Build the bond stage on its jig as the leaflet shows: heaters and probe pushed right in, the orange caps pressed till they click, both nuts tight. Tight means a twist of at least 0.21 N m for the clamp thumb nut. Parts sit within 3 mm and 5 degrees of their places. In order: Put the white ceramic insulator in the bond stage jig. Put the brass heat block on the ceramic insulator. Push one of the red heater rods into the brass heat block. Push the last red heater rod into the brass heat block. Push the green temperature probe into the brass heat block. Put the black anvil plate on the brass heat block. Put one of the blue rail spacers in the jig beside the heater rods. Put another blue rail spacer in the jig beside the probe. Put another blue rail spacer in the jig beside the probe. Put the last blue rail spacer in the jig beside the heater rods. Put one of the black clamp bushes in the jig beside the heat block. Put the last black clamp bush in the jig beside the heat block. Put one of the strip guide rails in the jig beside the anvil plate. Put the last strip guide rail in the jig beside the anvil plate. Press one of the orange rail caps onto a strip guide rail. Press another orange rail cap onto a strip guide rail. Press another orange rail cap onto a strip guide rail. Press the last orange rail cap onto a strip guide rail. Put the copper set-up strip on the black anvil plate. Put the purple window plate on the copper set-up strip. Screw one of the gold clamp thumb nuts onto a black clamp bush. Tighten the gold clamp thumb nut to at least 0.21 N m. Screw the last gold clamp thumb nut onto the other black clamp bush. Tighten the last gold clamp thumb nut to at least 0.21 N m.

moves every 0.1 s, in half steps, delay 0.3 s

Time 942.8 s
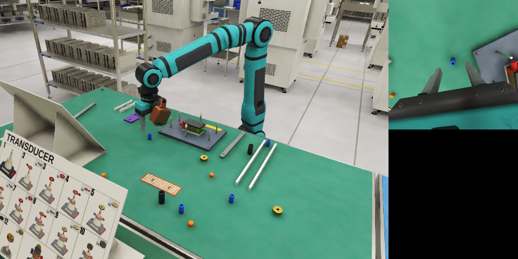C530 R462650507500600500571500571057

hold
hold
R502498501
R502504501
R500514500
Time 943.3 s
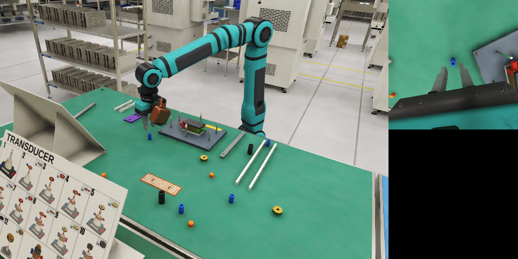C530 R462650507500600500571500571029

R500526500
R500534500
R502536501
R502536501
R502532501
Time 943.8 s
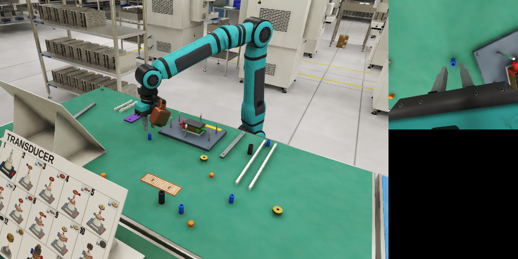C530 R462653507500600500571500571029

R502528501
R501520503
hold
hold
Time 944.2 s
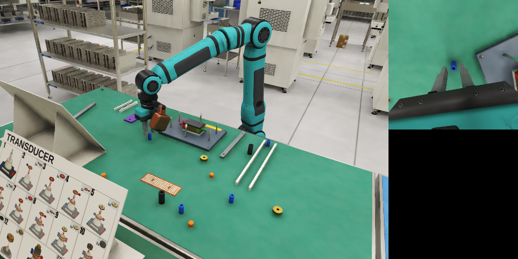C530 R462658507500600500571500571029

R504500502
hold
hold
hold
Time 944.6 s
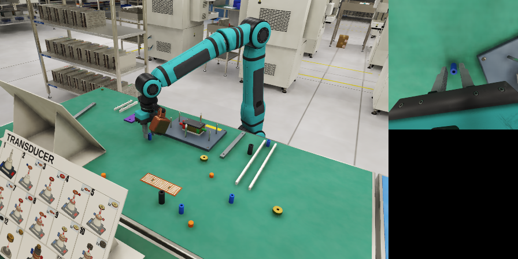C530 R462661507500600500571500571029

R502496501500500500471
hold
hold
hold
R502490501
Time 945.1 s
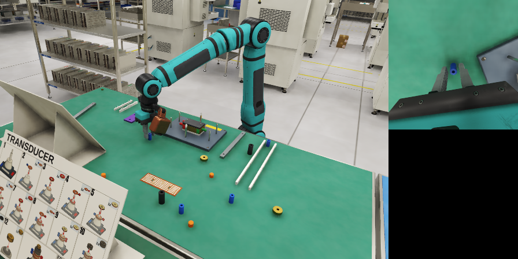C530 R462661507500600500571500571015

R502476501
R504450504499504502500
R509416509499510502500
R519392521500518500500
R535382537500524500500
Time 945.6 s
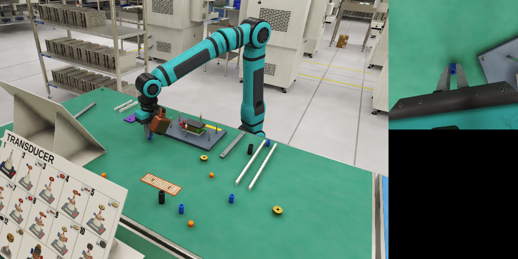C530 R462659507500600500571500571015

R557396557500528500500
R581424580500530500500
R594458594500530500500
R593486595500524500500
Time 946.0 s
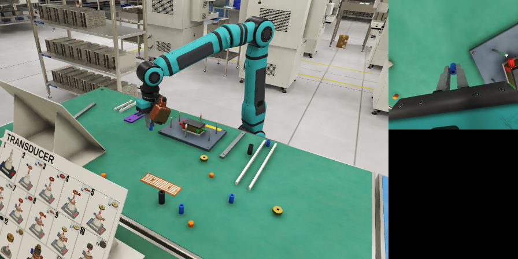C530 R465644510500600500577500564015

R582506583500518500500
R559518561
R537520538
R520516519
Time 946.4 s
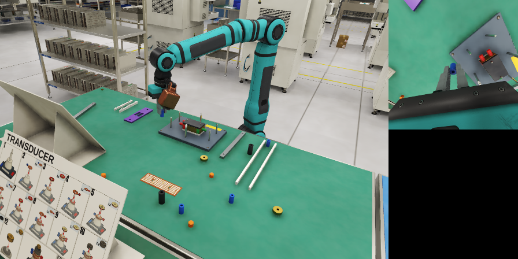C530 R478638523500600500585501553015

R509510509
hold
hold
hold
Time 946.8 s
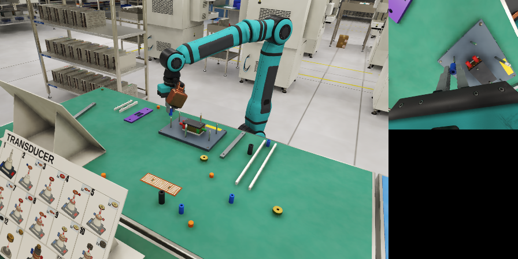C530 R483641529500600500587500550015

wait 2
R502498501
R503500499
R503504499
R503508499
R502512501
R502512501
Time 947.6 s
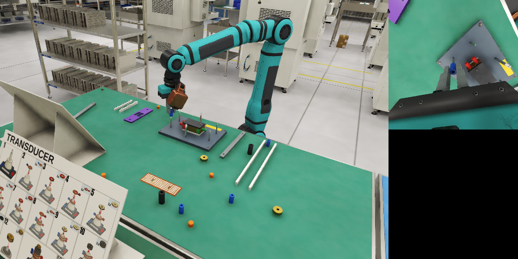C530 R484642529500600500587500550015

R502514501
R502514501
R502514501
R502514501
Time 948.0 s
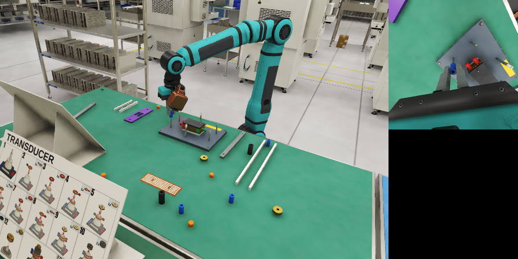C530 R484644529500600500587500550015

R502514501
R504514502
R504514502
R504514502
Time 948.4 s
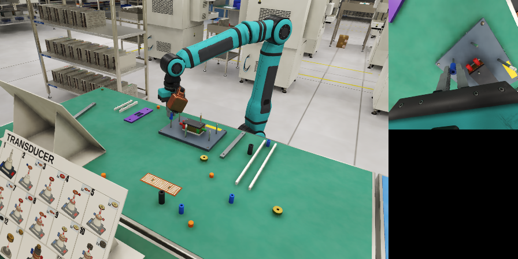C530 R484646529500600500587500550015

R502514501
R502514501
R502514501
R502514501
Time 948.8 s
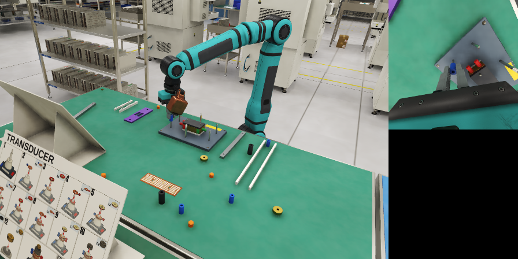C530 R484648529499600500587500550015

R502514501
R502514501
R502514501
R502514501
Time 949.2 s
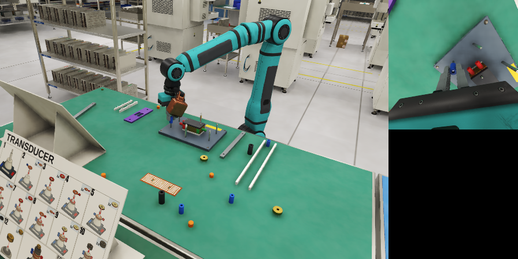C530 R484651529500600500587500550015

R502514501
R502514501
R502514501
R504514502
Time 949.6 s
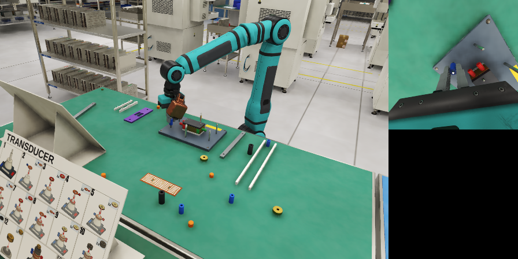C530 R484653529500600500587500550015

R504514502
hold
hold
hold
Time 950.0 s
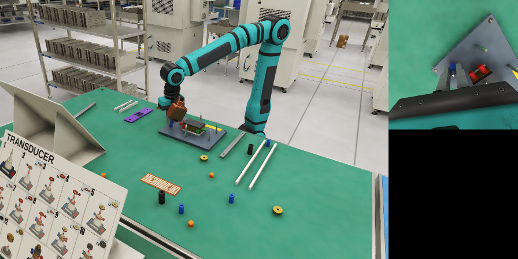C530 R484656529500600500587500550015

R502500501500500500514
hold
hold
hold
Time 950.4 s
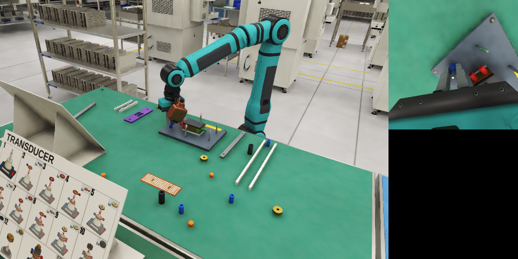C530 R484657529500600500587500550016

hold
R502486501
R502470501
R502446501
R504424502
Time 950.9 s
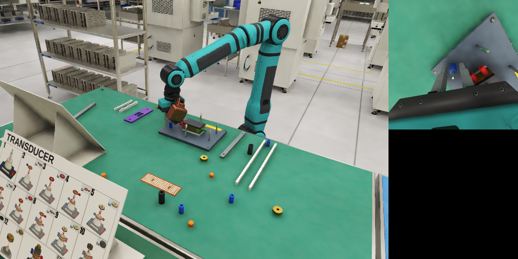C530 R484657529500600500587500550029

R519416498500498500500
R544422493500496500500
R582438483500492500500
R622454476500488500500
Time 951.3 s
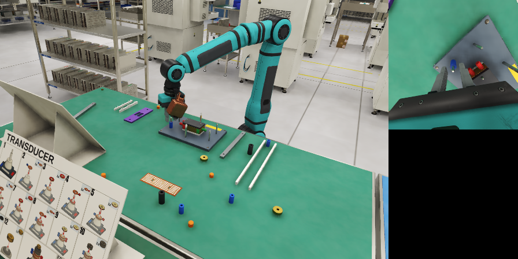C530 R484648529500600500587500550029

R651468470498482499500
R666478466498478499500
R673488466499476497500
R676492465499474497500
